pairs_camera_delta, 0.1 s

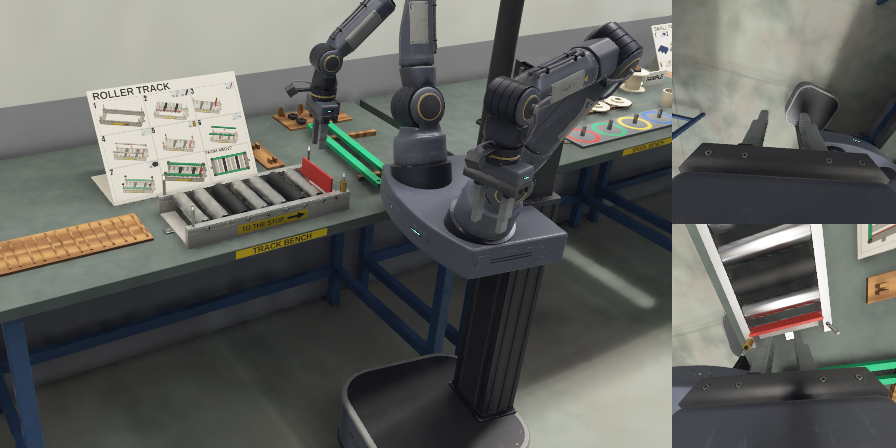R -46 -217 2035, -9 88 47, -39 -47 79, 28. L 271 -7 1364, -6 87 50, -68 -40 62, 43. Base. Camera 981, 6 -87 -49

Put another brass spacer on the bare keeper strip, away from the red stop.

R: position x=-38 y=-23 z=+32 rotation rx=-0.5 ry=+6.6 rz=+5.5 | L: position x=+0 y=+0 z=+0 | base forward=+0 left=+0 turn_left=+0.0
